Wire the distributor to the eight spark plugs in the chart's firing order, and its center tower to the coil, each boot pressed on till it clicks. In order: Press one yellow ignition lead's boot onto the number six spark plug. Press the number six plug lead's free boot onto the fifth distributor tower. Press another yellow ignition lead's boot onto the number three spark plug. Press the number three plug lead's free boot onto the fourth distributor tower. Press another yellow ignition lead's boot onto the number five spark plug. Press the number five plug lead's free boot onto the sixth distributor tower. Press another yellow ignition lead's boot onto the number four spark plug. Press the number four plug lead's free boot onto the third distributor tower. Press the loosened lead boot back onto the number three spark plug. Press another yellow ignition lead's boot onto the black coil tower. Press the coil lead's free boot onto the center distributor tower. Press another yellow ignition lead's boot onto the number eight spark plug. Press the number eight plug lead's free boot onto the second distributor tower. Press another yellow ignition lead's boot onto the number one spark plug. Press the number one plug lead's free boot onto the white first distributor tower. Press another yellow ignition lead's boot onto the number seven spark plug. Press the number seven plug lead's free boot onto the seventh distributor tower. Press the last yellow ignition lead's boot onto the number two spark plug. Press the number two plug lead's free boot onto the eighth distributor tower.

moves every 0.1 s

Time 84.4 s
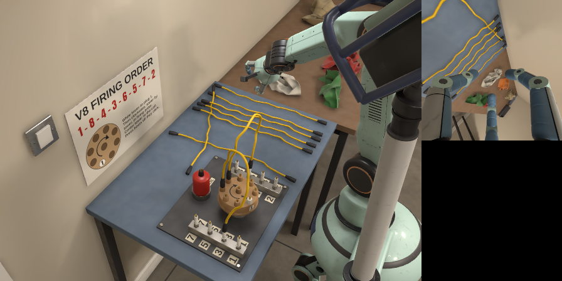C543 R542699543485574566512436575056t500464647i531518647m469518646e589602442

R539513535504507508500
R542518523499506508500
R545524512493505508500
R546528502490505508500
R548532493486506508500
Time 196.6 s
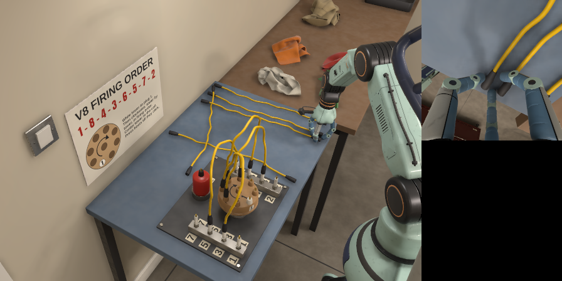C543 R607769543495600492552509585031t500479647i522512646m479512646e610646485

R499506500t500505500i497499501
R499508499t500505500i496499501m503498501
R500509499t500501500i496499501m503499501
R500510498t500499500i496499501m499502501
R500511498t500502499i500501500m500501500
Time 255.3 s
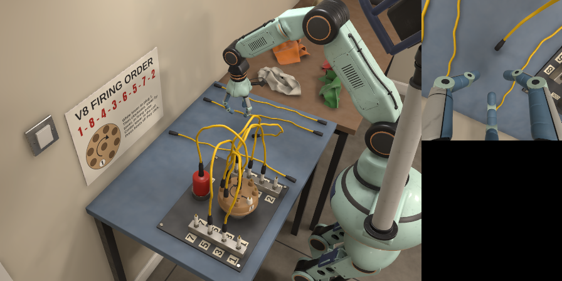C543 R528739550512599505457510410049t500468647i528516647m472516647e575627505

R520498508517474500500
R522499506516473500500
R523500504514472500500
R524501501512471500500
R524504497509471501500
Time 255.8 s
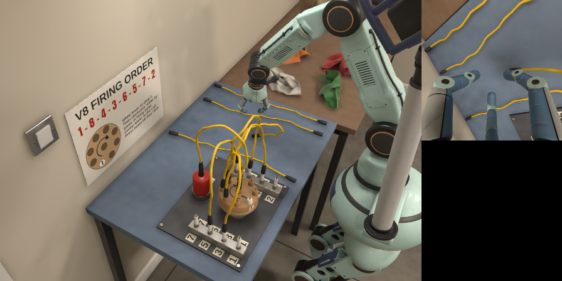C543 R540739553500594534508534406049t500468647i528516647m472516647e585616497

R522506496507471502500
R515510501504473502500
R508514505502476502500
R506517504501477503500
R506516499499477504500
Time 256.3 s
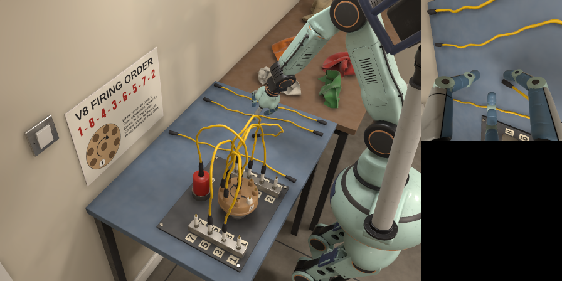C543 R546746553477592533549540423049t500468647i528516647m472516647e590614499

R508514493497477504500
R509514487496478504500
R512515478493478504500
R513515473491479504500
R508512481494487502500
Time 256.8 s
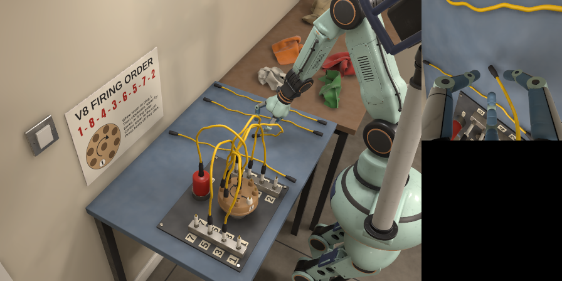C543 R551754542461592510573537443049t500468647i528516647m472516647e593616506

R501509494497495501500
hold
hold
hold
hold
hold
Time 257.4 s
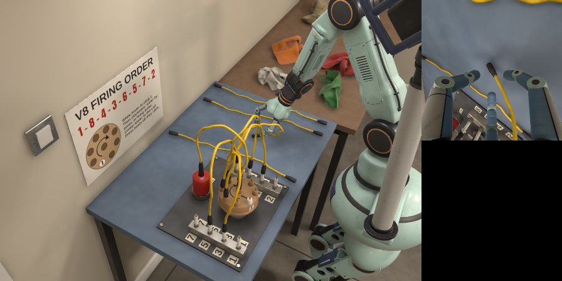C543 R551755541461592508574537444049t500468647i528516647m472516647e592618508

R499504501499496503500t500505500i495497500m504497500
R497508501498491506500
R494512502497491506500t500505500m504497500
R493516502498493505500t500505500i495497500m505498500
R494518502499496503500t500505500i496497500m505498500
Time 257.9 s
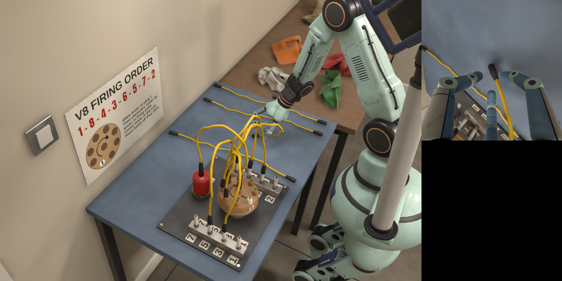C543 R548760542453588500578541452037t500473647i523514647m477513647e590624516

R495518502t500504499i495497498m505498498
R496514502500500500500t500511496i486492494m514492494
R498509502t500504499i495497498m504497498
Rt500507497i491495496m509495496
R500501500t500495502i507504503m494504503
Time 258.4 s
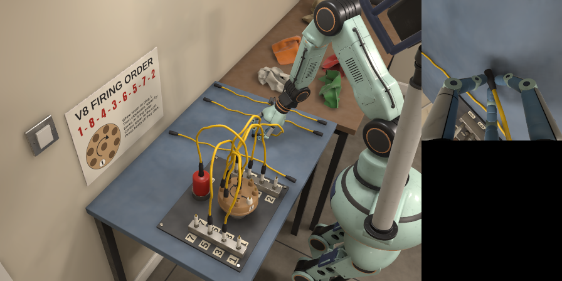C543 R546767543452588499578542453017t500482645i513508644m486508643e587629520

Rt500494502
Rt500493503i509505504m492505504
Rt500497502i504502502m496502502
Rt500500501i501500500m499500500
Rt500501500
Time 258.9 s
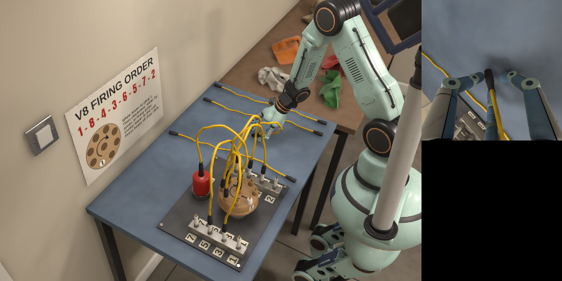C543 R546767543452588499578542453031t500476647i520512647m480512647e587629520

hold
R499500500499500499500t500507499i496498500m504498500
R498499501497502496500
R496499502496503494500i496498500
R497499502497503496500t500505500i496498500m504498500
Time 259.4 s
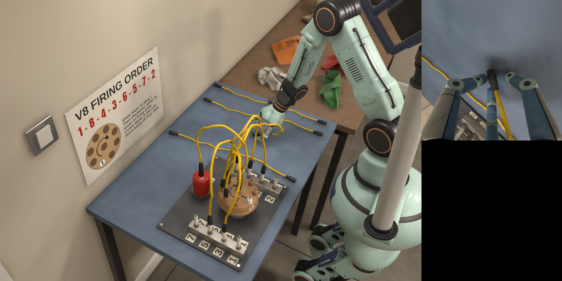C543 R546767543457590497579536450021t500483646i517510647m483510646e586629519

Rt500504500i496498500m504498500
Rt500500501i498499500m504498500
R500500501t500499500i500500499m504498500
Rm504498500
Rm504497500
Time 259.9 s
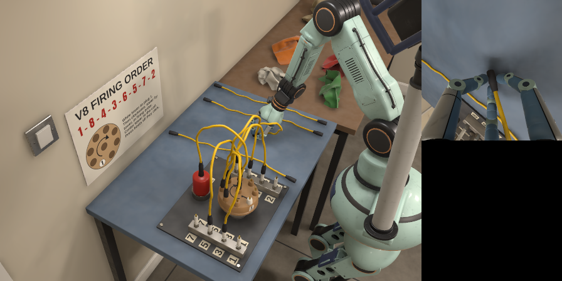C543 R545766543458591497578535448016t500484647i515509647m488507647e586629519

Rm504497500
Rm505497500
Rt500508496i492495496m508496495
Rt500515493i483490491m516491489
Rt500518490i478487486m520489484
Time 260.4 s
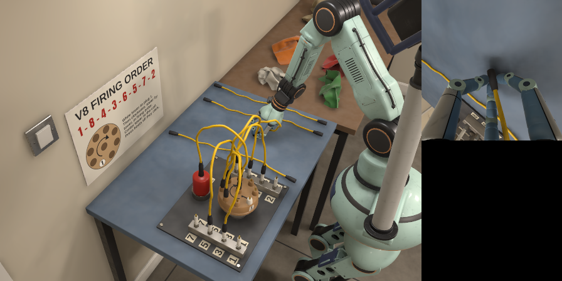C543 R545767543458591497578535448009t500487645i515509646m494503645e586629519

Ri478487486
hold
Rt500515492i478486485
Ri478485485m518492487
Rt500511494i483489489m514494490
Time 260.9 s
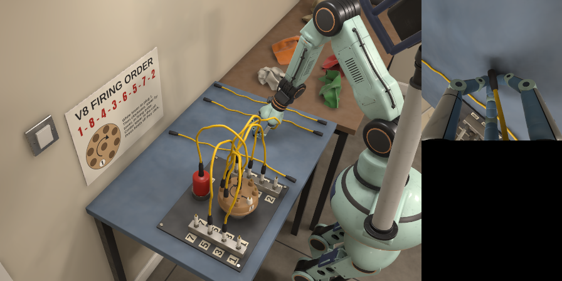C543 R545767544458591497578535448007t500488645i514509645m494502644e586629519

Rt500504498i494496497m505498497
Rt500499500i501501500m499500500
Rt500497500i503502500m497501500
Rt500495500i504502500m496502500
Rt500488501i510505501m485510501
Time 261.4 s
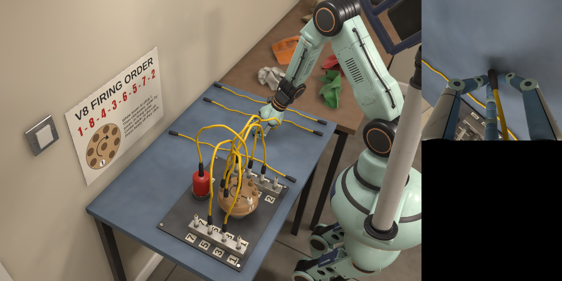C543 R546766543458591497578535448014t500485645i517511646m492503644e586629519

Rt500488501i509504501
Rt500492501i506502501m489508502
Ri500499500
hold
hold
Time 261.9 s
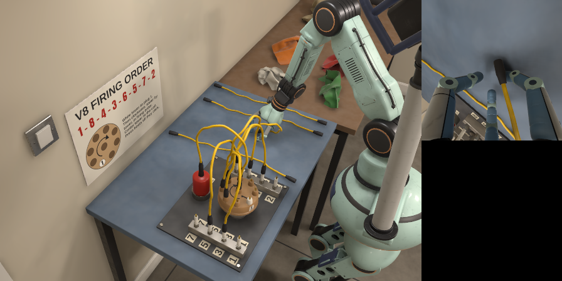C543 R545767543458591497578535448037t500474646i524514647m478513646e586629519

hold
hold
hold
hold
hold
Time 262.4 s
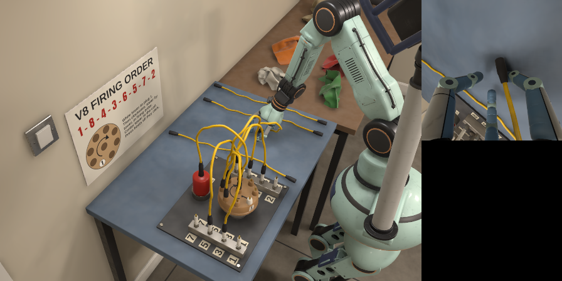C543 R545767543458591497578535448036t500474646i523513646m478513647e586629519

hold
hold
hold
hold
hold
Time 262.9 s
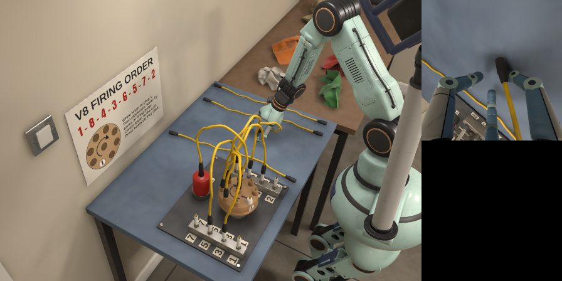C543 R545767543458591497578535448036t500474646i523513646m478513647e586629519

R502497502501502499500
R504494504503505498500
R505491505505508497500
R507490506506510496500
R507492507506509496500
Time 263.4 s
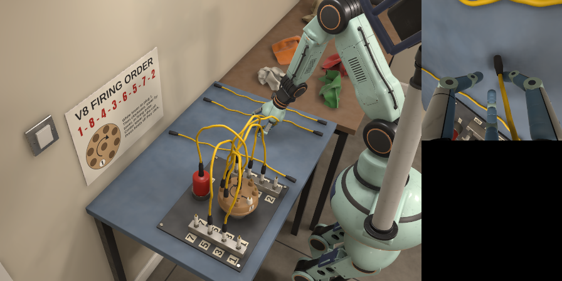C543 R548763547463592509573535441036t500474646i523513646m478513647e587625515

R506496507505508496500
R503504507503505498500
R501511505502502499500
R501511504
R500508503
